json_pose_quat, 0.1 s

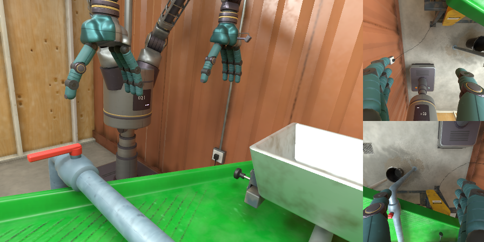R 617 -520 1157, 0 0 -100, 0 100 0, 202, tips 0 -119 232, 37 116 235, 0 116 235, -37 116 235. L 753 -16 1218, 0 0 -100, 0 -100 0, 202, tips 0 120 232, 37 -117 234, 0 -117 234, -37 -117 234. Camera 1299 -899 1295, -62 73 -29, 74 67 10
{"right": {"position": [0.617, -0.520, 1.157], "rotation": [0.001, 0.000, -1.000, 0.000], "gripper": 0.202, "thumb": [0.000, -0.119, 0.232], "index": [0.037, 0.116, 0.235], "middle": [0.000, 0.116, 0.235], "ring": [-0.037, 0.116, 0.235]}, "left": {"position": [0.753, -0.016, 1.218], "rotation": [0.000, -1.000, 0.000, 0.001], "gripper": 0.202, "thumb": [0.000, 0.120, 0.232], "index": [0.037, -0.117, 0.234], "middle": [0.000, -0.117, 0.234], "ring": [-0.037, -0.117, 0.234]}}

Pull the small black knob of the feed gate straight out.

{"left": {"position": [0.753, -0.017, 1.218]}}
